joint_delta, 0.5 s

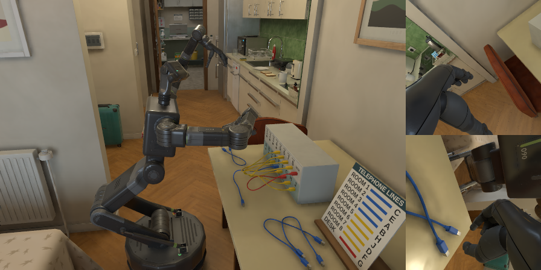R joints 97 14 -87 79 132 -94 -137, 409 48 860, -11 50 -86, -97 -24 -2, 13, tips 15 27 125, 15 67 125, 6 44 73, -10 40 65, -21 39 60. L joints 155 52 -83 87 101 -112 38, 400 301 1265, 0 0 -100, -100 0 0, 96, tips 15 12 123, 21 -106 124, 4 -106 125, -13 -107 122, -28 -104 102. Torso joints 178. Base. Camera 50 -1405 1557, 14 91 -40, 99 -16 -2

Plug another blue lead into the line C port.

R398584533527504655444501t500500500i500500500m500500500r500500500l500500500 L497503499504500503501500 T502
